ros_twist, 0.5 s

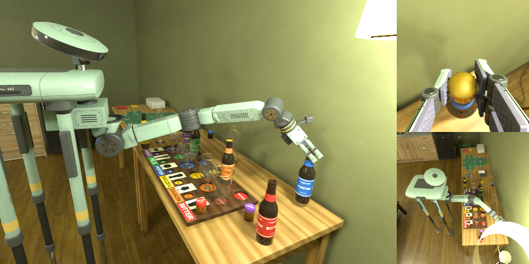R 986 -352 242, 66 -26 -70, -36 -93 0, 29. Base. Camera 310 -991 602, 29 90 -33, 95 -30 2

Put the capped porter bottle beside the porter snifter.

twist: {linear: {x: -0.054, y: 0.094, z: 0.005}, angular: {x: -0.02, y: 0.01, z: 0.05}}
gripper: {position: 0.018}
cmd_vel: {linear: {x: 0.000, y: 0.000}, angular: {z: 0.000}}
